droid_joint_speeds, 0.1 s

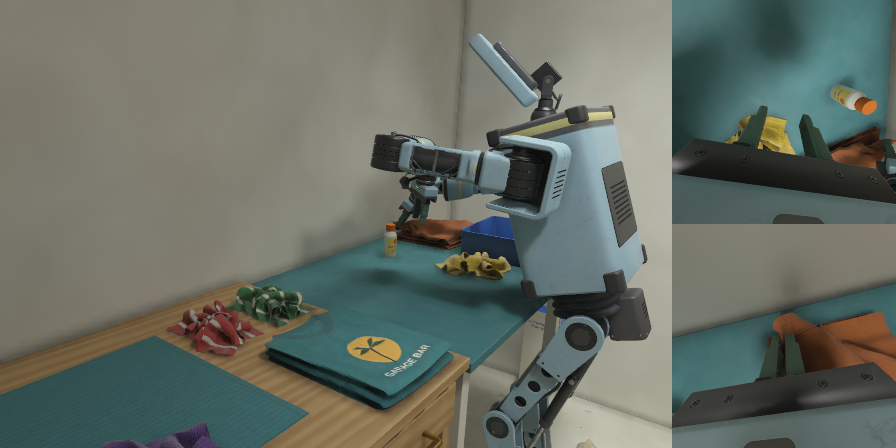R joints 82 32 -64 55 -127 54 23, 724 -339 870, 55 -1 -84, -1 -100 1, 6. L joints 115 17 -98 104 86 -79 -37, 444 5 994, 14 -5 -99, 80 -58 15, 46. Torso joints 466. Base. Camera -391 1504 1381, 60 -76 -24, -78 -62 2

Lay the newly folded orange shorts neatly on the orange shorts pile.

[-0.03, -0.04, -0.01, -0.07, 0.06, 0.03, -0.04, 0.94, 0.00, 0.00, 0.00, 0.00, 0.00, 0.00, 0.00, 0.58, 0.000, 0.000, 0.000, 0.00]
